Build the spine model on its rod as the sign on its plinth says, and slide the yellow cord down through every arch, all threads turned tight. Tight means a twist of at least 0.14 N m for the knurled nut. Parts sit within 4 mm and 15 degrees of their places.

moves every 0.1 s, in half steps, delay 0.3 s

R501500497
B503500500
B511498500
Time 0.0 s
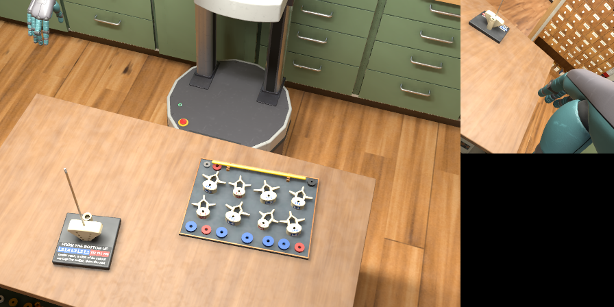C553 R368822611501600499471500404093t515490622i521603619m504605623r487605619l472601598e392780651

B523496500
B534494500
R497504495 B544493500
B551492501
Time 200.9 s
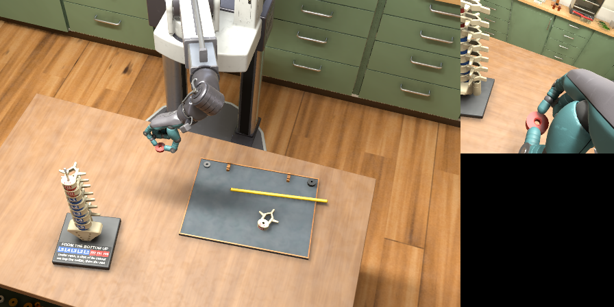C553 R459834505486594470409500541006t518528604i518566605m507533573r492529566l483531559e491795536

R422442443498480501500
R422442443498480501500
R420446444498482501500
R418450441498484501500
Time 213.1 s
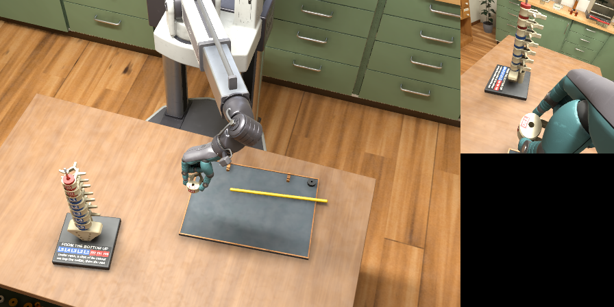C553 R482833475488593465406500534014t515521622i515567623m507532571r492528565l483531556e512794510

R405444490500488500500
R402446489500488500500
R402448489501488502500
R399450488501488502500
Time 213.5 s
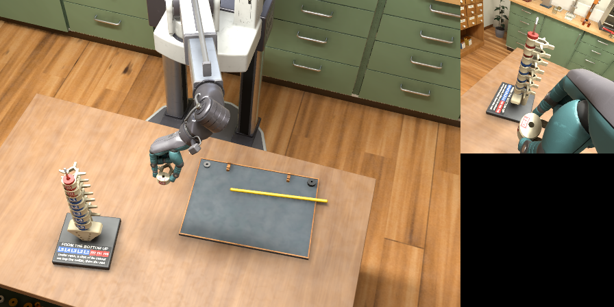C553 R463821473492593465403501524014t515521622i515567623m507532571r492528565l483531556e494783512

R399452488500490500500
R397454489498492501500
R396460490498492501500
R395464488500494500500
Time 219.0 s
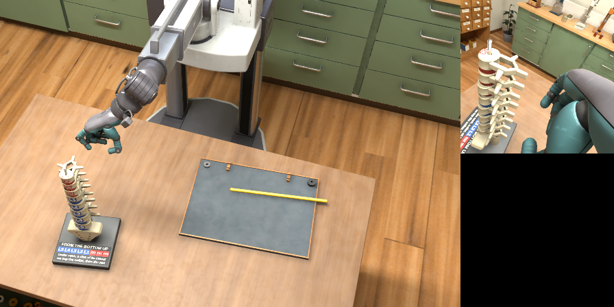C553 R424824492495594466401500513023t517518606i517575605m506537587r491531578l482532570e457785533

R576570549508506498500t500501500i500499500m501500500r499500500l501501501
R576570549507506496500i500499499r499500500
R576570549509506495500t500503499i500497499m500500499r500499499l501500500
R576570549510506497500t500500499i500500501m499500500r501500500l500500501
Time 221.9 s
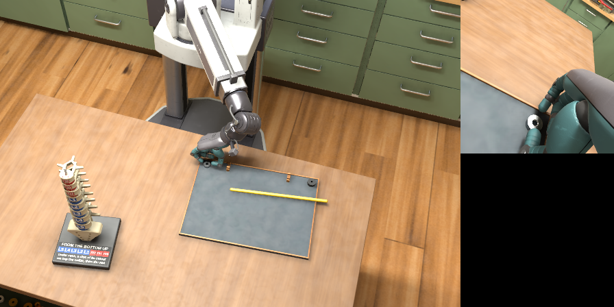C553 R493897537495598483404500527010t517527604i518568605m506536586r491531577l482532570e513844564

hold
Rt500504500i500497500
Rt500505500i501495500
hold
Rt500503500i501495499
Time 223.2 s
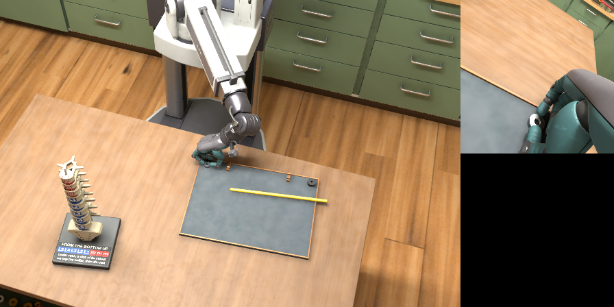C553 R493898537495598483404500527003t517531604i518561604m506536586r491531578l482532570e513844564

R494464494m500499496r500499496l501500497
R491446492r500499496
R480428486i501496498m500500497r500500496
R471412477
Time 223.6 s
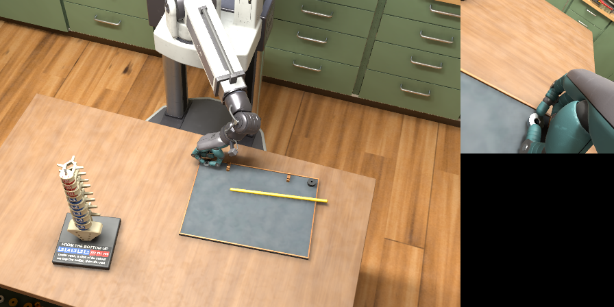C553 R492896537495598483404500527001t518532604i519562605m507534581r491530574l483531565e513843564

R462404469
R453404462500498500500
R446408457500496500500i500495497r500500497l501500500
R441412453500496500500t500502498m500500498l501500499
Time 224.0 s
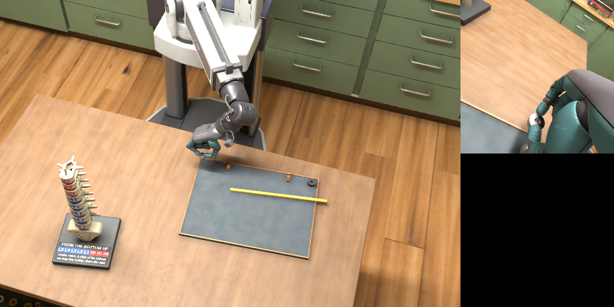C553 R488880533496598483404500527001t518532604i519562605m507534578r492530571l483531563e510831562

R436416449499496503500t500503498i501494497m500499497r500499496l501500498
R435418447499494503500i501495497m500499497r500499496
R434420445500494500500m500499497r500500496l501500499
R432422444500494500500
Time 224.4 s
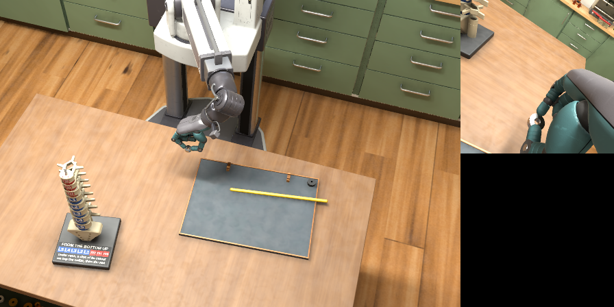C553 R477861525497599484403501525001t518532604i518562605m507534577r492530570l483531562e502816555

R429426444498494501500
R429428444498494501500
R428430442498494501500
R428430442499494503500
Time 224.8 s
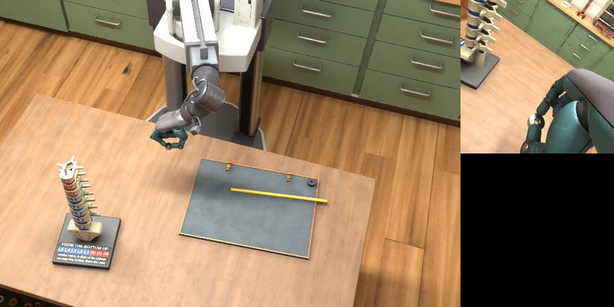C553 R464844513497599484402501520000t518532604i518562605m507532574r492529567l483531559e491801545

R425432441499494503500m500500499r500500497l500501500
R425434441498496501500
R424436439498496501500
R424438439500494500500
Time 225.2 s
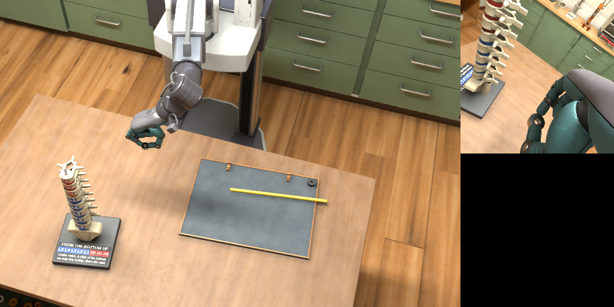C553 R449829502498599483401500516000t518532604i518562605m507532573r492529567l483531559e479789534

R423442438
R421446437498496501500
R419452433498496501500
R416458433
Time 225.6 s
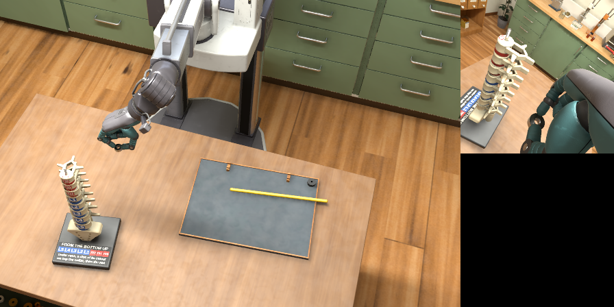C553 R433815489499599484401501512000t518532604i518562605m507532573r492529566l483531559e466776523

R420468435498498501500
R430482445
R445494455
R461500467
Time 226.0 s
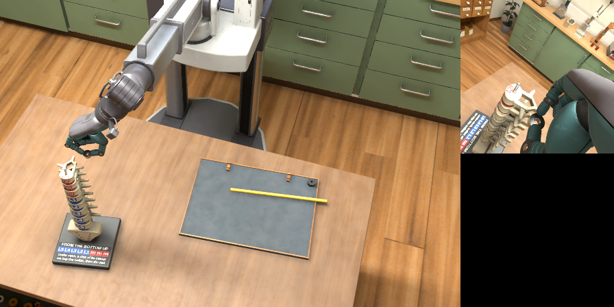C553 R416806475499599483401501510000t518532604i518562605m507532573r492529566l483531559e451766509

R476502482t500502498l501500501
R489502493t500500499i501496498m500500502r499500500l501500502
Rm500501504r499500502l501500504
Rt499501499r499500503
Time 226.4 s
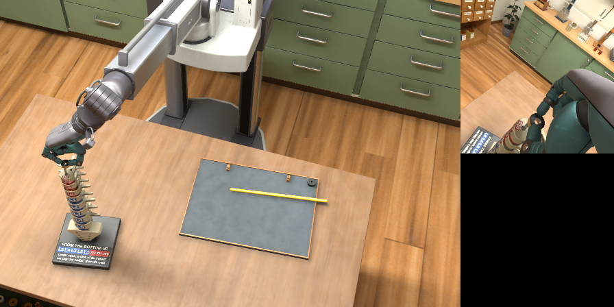C553 R406804467499599483400501510000t518532604i518562605m507532573r492529566l483531559e440764500

Rm500501503l501500504
hold
hold
R498506501505500497500
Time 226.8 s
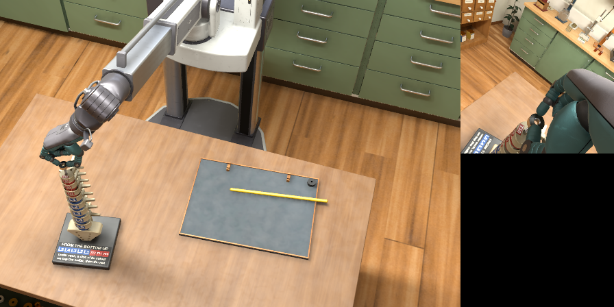C553 R405804467499598483400500510001t518532604i519561605m507533576r492530569l483531561e439764499

R498510501510500494500
R498512501
R498512501
R498512501
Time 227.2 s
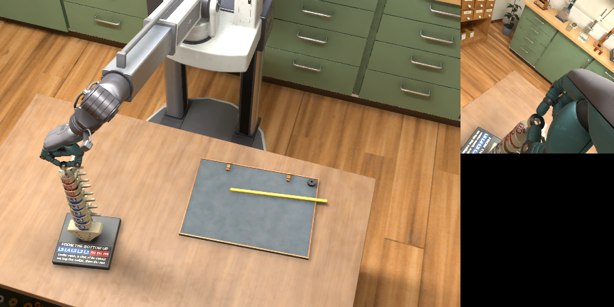C553 R405805467500599485400501510001t517532605i519561605m507533577r492530570l483531562e439764499

R497512499
R497512499
R499516498
R500520500t501502499i500497499m500500501
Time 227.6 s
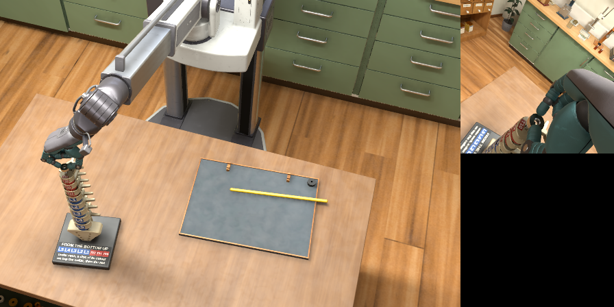C553 R405808467501599487401502510001t517532605i519561604m507533577r492530570l483531562e438766498

R498520501t501502499r500500499
R498516501t500503500i500498500m499503510r500502508l499502509
Rt500504501i500501501
Rt500504501
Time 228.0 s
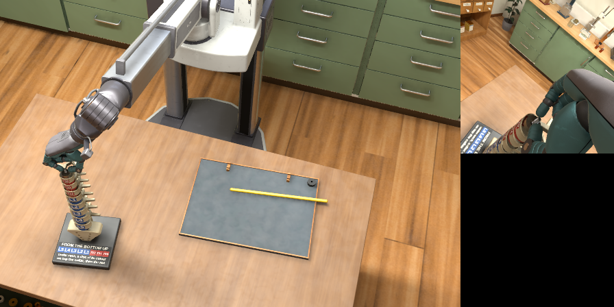C553 R405811467501599487401502510000t517534603i519558603m507533577r492530570l483531562e438769497

Rt500504501
Rt500504500
hold
Rt500495500i499503500
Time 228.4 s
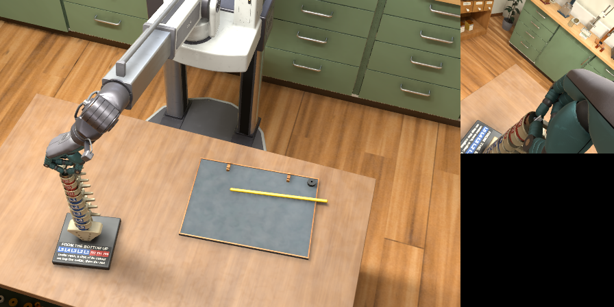C553 R405813467501599487401502510000t518538604i519558604m506536586r492532578l482533571e438771498

Rt500490499i499506501
Rt500485500i499509501
Rt499487499i498510501
Rt499492501i498508501
Rt500497500i499505500
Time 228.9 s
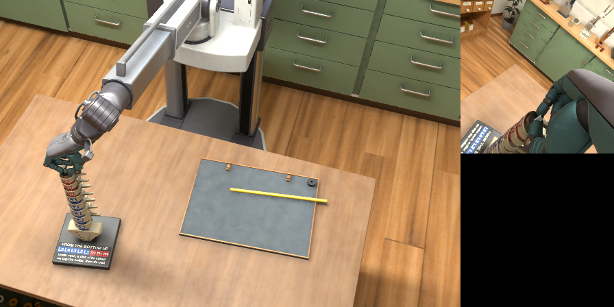C553 R405813467501599487401502510000t518536604i519561604m506536587r492532578l482533571e438771498

hold
hold
hold
R497498499
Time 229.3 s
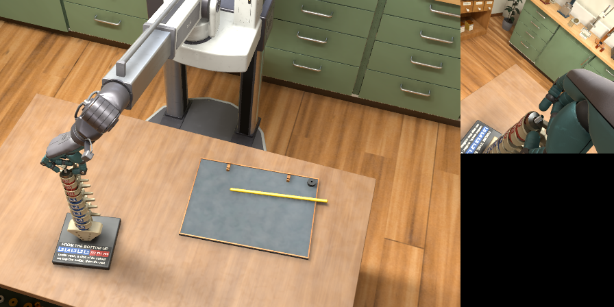C553 R405813467501599487401502510015t517524604i517571605m506536587r492532578l482533571e438771498

R498494501
R498490501
R498482501
R497468499
R499458503
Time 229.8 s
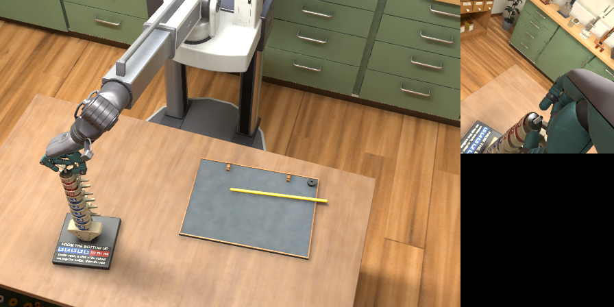C553 R405812467501599487401502510016t517523604i517572605m506536587r492532578l482533571e438770498

R502458512
R506466519
R503480514
hold
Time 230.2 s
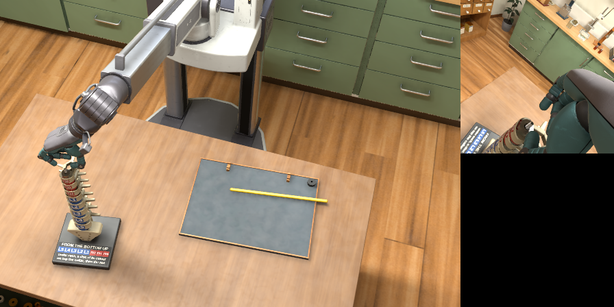C553 R405805468501599487401502510016t517523604i517572605m506536587r492532578l482533571e438765498

hold
hold
hold
Ri500501501
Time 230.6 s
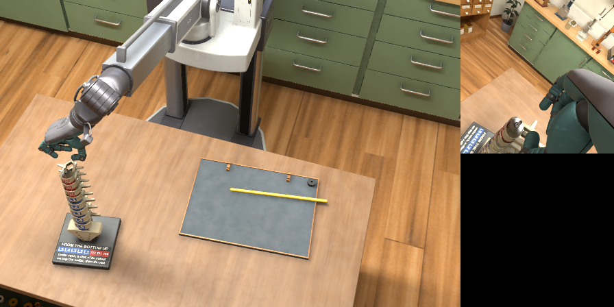C553 R406802470501599487401502510016t517523604i517572605m506536587r492532578l482533571e439761500

Rt500497504i500506507m500503504
Rt501488513i501516514m499513522
Rt501476517i503525514m499540535
Rt497472513i504524507m500560530
Rt498479506i505514501m501550516
Rt499488501i504507498m502532502
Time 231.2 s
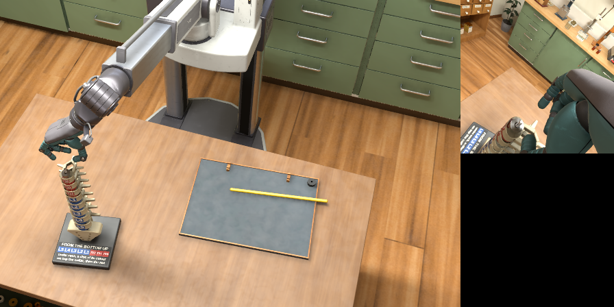C553 R406802470501599487401502510030t518517612i517582616m505543599r492532578l482533571e439761500

Rt501494500i503503499m501515499
Rt500497500
R503498501t498503500i501499501m500496500
R514492504t498508500i500495502m500489500
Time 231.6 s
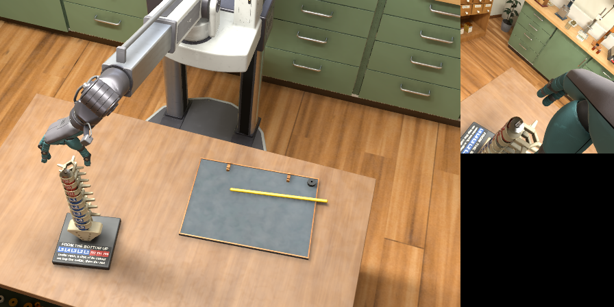C553 R406802470501599487401502510093t517492622i523602619m506599623r492532578l482533571e439761500

R528488509t499511500i500492502m500487500
R550496515t500511500i500491502m500488500
R570510522t500511500i500491502m500489500
R586522527t500511500i500493502m500489500
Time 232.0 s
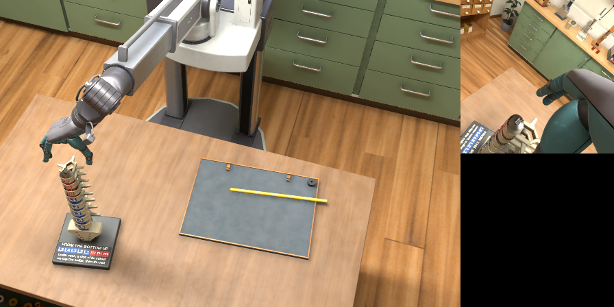C553 R408801470501599487401502510088t515496622i524600620m506596623r492532578l482533571e440760500

R595532529t499510500i500492501m500489500
R597538530500496500500t500508500i500491501m500490500
R598540532502490499500t500506500i500489500m500495500
R597540530502484499500t500505500i500489500m500496500
